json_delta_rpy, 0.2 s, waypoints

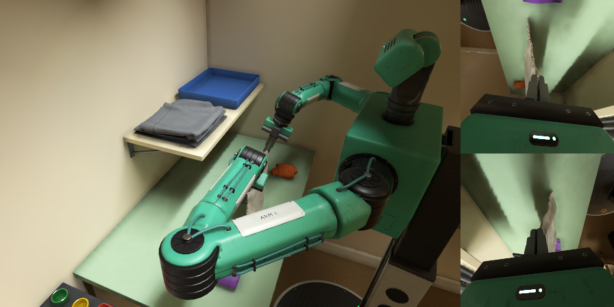R 459 -108 285, 24 26 -93, -95 -16 -28, 2. L 414 135 281, 24 -42 -87, 97 17 18, 3. Base. Camera 63 836 953, 43 -71 -56, -85 -53 2

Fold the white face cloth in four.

{"right": {"position": {"x": -1.0, "y": -1.8, "z": -7.7}, "rotation": {"roll": -0.3, "pitch": 0.9, "yaw": -0.5}, "grip": 0.00}, "left": {"position": {"x": -1.4, "y": 1.6, "z": -7.7}, "rotation": {"roll": 0.9, "pitch": 0.5, "yaw": 0.4}, "grip": 0.01}}
